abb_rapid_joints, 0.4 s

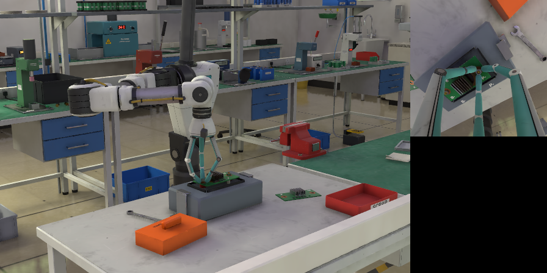R joints 102 81 -92 122 -87 93 24, 390 -321 109, 0 1 -100, -95 -30 0, 14, tips 0 -13 199, 12 7 199, -11 7 199. Torso joints 280. Base. Camera 1605 -1598 671, -67 71 -23, 73 68 -1
MoveAbsJ [102.0,80.5,-91.6,121.6,-86.6,93.4,23.8], vmax, fine, tool0;
g_MoveTo 13.7;
Set_thumb [0.0,-12.8,199.4];
Set_index [11.8,7.0,199.1];
Set_middle [-11.4,6.8,199.2];
Set_torso [280.4];
Set_base [0.0,0.0,0.0];

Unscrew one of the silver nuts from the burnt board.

MoveAbsJ [101.2,80.5,-90.7,121.3,-86.5,93.6,0.2], vmax, fine, tool0;
g_MoveTo 0.0;
Set_thumb [0.0,-9.4,198.8];
Set_index [8.6,4.4,198.4];
Set_middle [-7.4,4.8,199.2];
Set_base [0.0,0.2,0.0];
